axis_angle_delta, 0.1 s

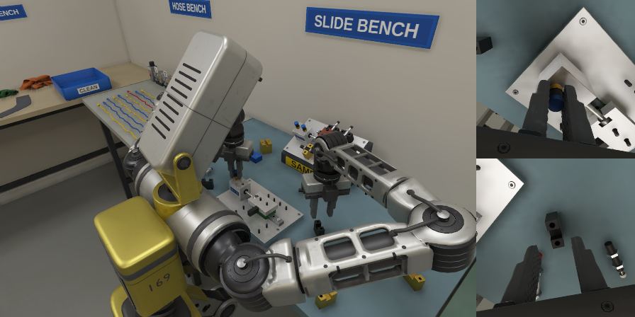R 373 -127 87, 0 0 -100, 84 -54 0, 34. L 306 162 92, 0 0 -100, 51 -86 0, 14. Base. Camera -136 -461 659, 49 67 -55, 78 -62 -6

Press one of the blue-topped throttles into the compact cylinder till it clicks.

right position: 0.0 0.0 0.0; rotation: -0.89 -0.18 0.41 0.1
left position: 0.0 0.0 -0.3; rotation: 0.98 0.16 -0.10 0.1; gripper: 0.0
base: 0.0 0.0 0.0
